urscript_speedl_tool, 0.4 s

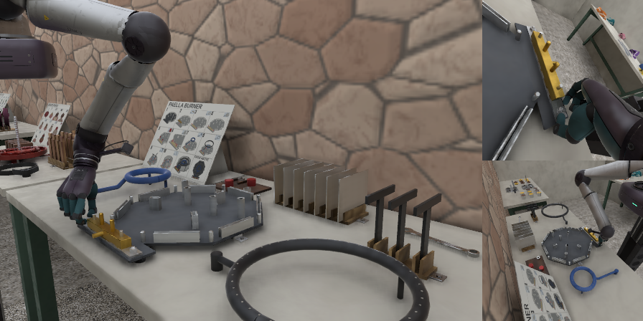R -386 347 894, -1 100 1, -5 1 -100, 9, tips 17 30 106, 17 65 108, 6 44 73, -10 40 65, -22 39 57. Base. Camera 1189, 0 22 98, 100 2 0

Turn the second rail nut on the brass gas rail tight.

speedl(in_tool([0.000, 0.001, 0.000, 0.00, 0.00, -0.02]), a=5)
rq_move(230)
set_thumb([0.000, 0.000, 0.000])
set_index([0.000, 0.000, 0.000])
set_middle([0.000, 0.000, 0.002])
set_ring([0.000, 0.000, 0.002])
set_little([-0.001, 0.000, 0.005])
set_base([0.000, 0.000, 0.000])
